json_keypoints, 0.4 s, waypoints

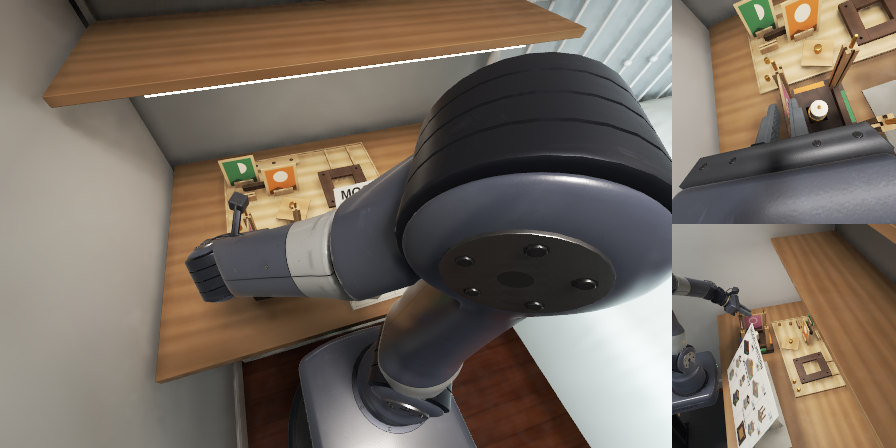R 378 222 170, 71 -3 -70, -5 -100 0, 16. Base. Camera 11 134 655, 58 -17 -80, -28 -96 0
{"arm": {"points": [292.8, 225.8, 254.6, 378.8, 239.9, 170.2, 377.1, 203.8, 170.2]}, "base": [0.0, 0.0, 0.000]}

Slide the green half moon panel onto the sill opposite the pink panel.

{"arm": {"points": [300.6, 235.6, 288.0, 389.8, 263.1, 210.1, 391.1, 223.1, 207.7]}}
